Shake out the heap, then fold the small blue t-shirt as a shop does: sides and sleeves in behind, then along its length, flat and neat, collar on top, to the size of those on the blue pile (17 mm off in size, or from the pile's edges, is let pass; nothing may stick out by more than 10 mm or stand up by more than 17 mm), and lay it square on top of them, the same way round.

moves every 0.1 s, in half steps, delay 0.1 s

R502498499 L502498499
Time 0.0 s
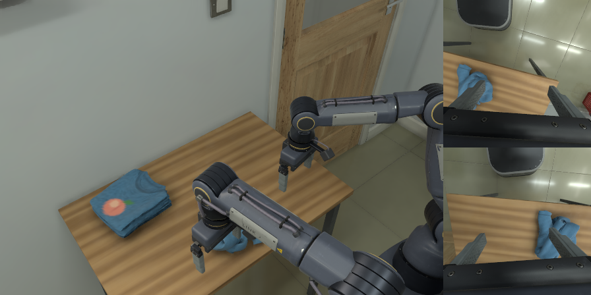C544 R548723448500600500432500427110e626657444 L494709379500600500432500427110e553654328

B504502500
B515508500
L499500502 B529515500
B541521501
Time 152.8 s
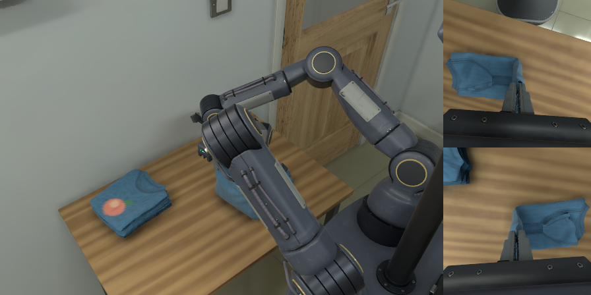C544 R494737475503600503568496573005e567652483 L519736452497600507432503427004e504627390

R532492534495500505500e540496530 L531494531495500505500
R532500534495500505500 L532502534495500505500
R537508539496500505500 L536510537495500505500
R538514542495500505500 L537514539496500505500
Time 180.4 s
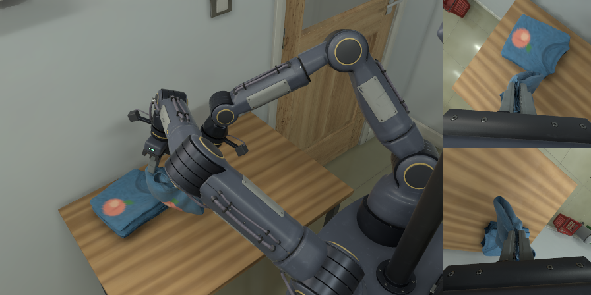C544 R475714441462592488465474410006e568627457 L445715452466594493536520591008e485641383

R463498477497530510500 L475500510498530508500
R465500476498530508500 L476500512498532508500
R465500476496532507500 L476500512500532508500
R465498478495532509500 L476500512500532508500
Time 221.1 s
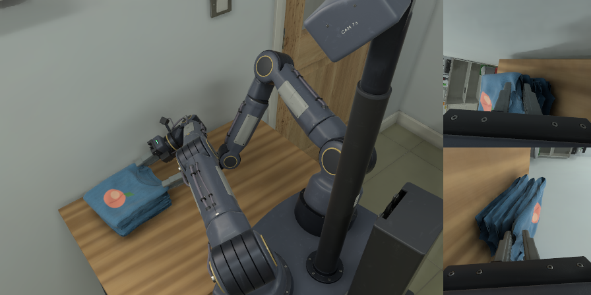C544 R448756471410538481469411467018e535666503 L424757496417551476539582542020e481692439

hold
R501498498
R508498502502502499500 L506498502504502499500
R513496506 L513496506507504498500
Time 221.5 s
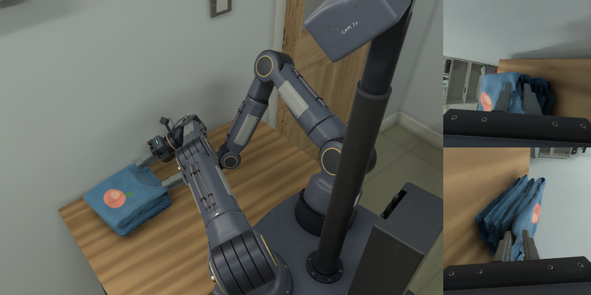C544 R448756471410538481469411467018e535666503 L424756495417551476539582542020e481692439

R516494509504502499500 L515494506509504496500e490482499
R516496509504504499500 L515494506509504496500e487482496
R516496509504504499500 L515494506509504496500
R517494507504502499500 L515494506509504496500
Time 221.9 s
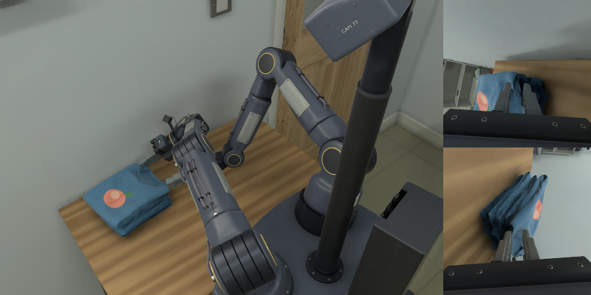C544 R452755474409540485467412465018e537663503 L427756498418555483543578546020e478686438

R516494509504502499500 L514494508509506496500
R516494509505504497500 L512492508509506496500
R522486504508504492500 L513482504510504494500
R525478501513502489500 L512468501513500491500
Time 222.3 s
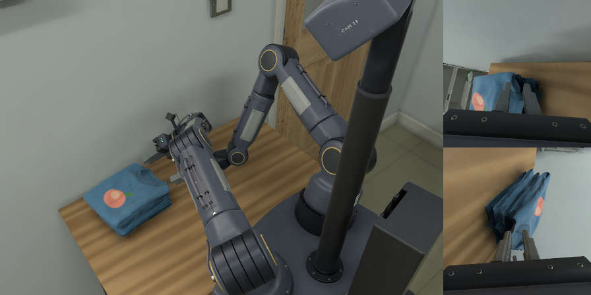C544 R455754476410542488465414463018e538661503 L430755500419558489546574549020e477682438

R527474499518500486500 L510460501516500488500
R527474501518500486500 L510460501516502488500
R527472501516502486500 L509460498514502487500
R527474501516502486500 L510462501514500487500
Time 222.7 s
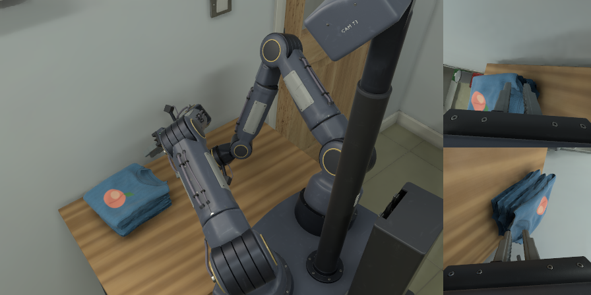C544 R462749476415552495456424453018e539646496 L432746500425566497553563556020e473669434

R517482498 L506476500
L502490499503500497500
R500498500
L501498498
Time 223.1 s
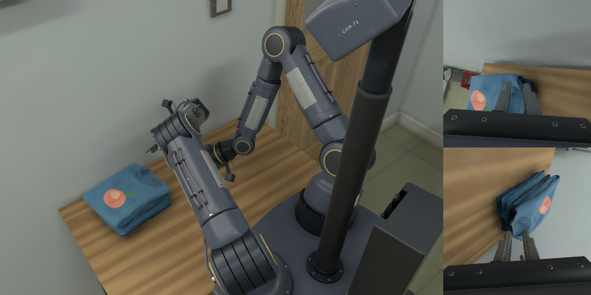C544 R464747477417556497453428450018e539642493 L433743500427569500555559559020e471665432

R503496497501500498540 L500498492502500501540
R515496490501500498540 L494490467507500496540
R530494483502498499540 L487482441514500494540
R539492478503498497540 L484478423517502490540
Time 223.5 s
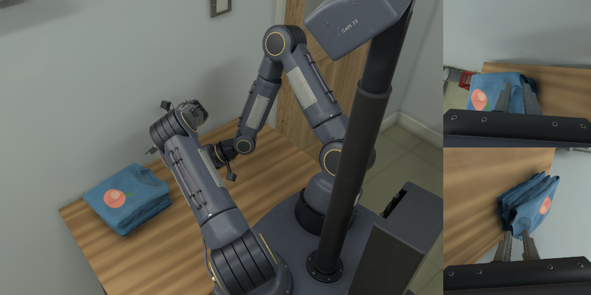C544 R467746475418556497453428449019e540640492 L432741495429570503556555562032e467658427

R539492478501498496540 L486480422517502490540e449434428
R539492480501500496540 L484478423515500490540
R538494481501500496540 L485480425515500490540
R538492481501498496540 L488480424515502490538
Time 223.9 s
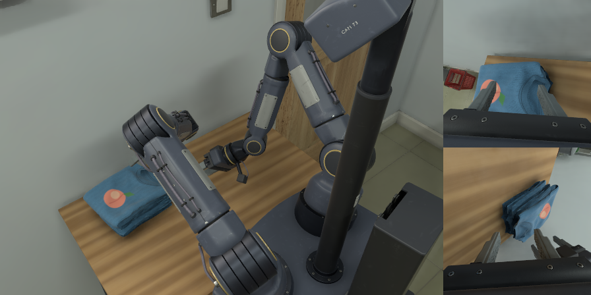C544 R475744471419559497451430448067e543636491 L428737479434574513561542567086e457644411

R538492481501498496540 L488480424515502490500
R539492480502498499529e507486489 L486478423518500488500
R539494480502498499500e505486489 L485478425518500488500
R539494480501498496500e510486492 L484478423517502490500
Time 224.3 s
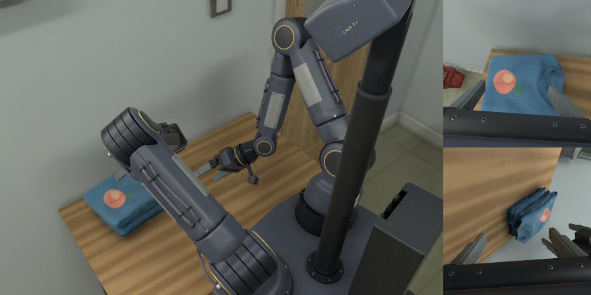C544 R483743467420560497450432446110e545633489 L425733463440577523564529571110e453633393

R539492480 L485478425515502490500
R539492480501498496500 L487478426515500490500
R538492481 L485478425517500490500
R538492481501498496500 L485478425517502492500
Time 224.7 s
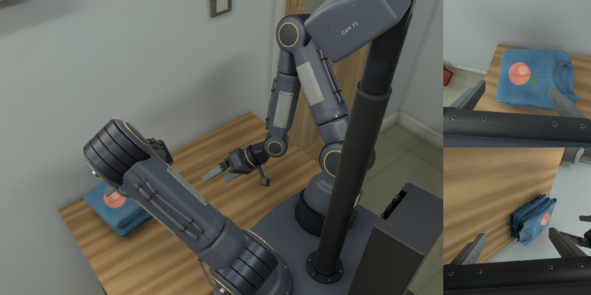C544 R491741463422563496449433445110e548631488 L422729447446577533567515573110e453625375

R538494481 L485478425515502490500
R538494481501500496500 L487478426515500490500
R538494481501500496500 L489480428515500492500
R524494488 L494488453510500494500
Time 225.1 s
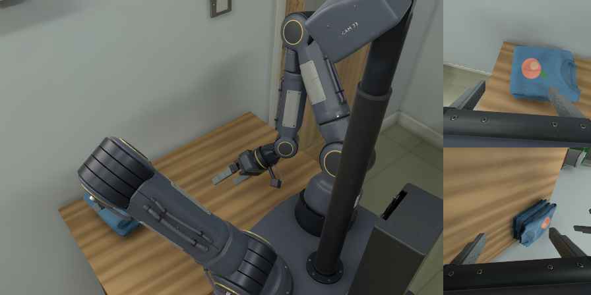C544 R499740460424565496448435445110e551629487 L419724432452576542568502573110e458620357

hold
R502500501
hold
hold
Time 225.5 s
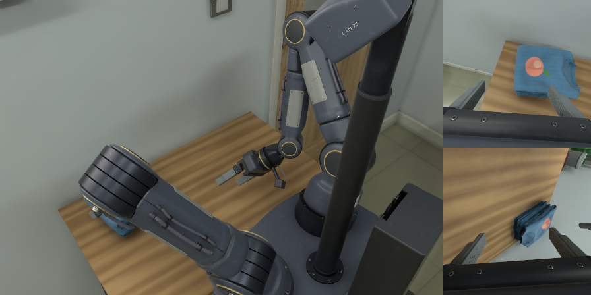C544 R500740459424565496448435445110e551628487 L419724430453576544568500573110e458619355

hold
L502498499
R502500499
hold
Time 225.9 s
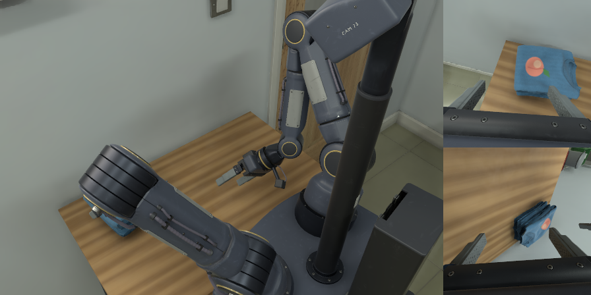C544 R500740459424565496448435445110e551628487 L419724430452576544568500574110e458619355

L502498499
hold
hold
hold
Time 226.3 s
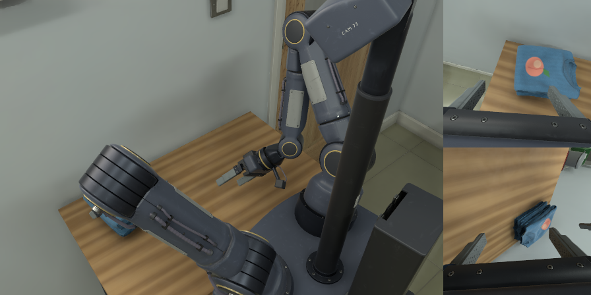C544 R500740459424565496448435445110e551629487 L419724430452576544568500574110e458619355

done
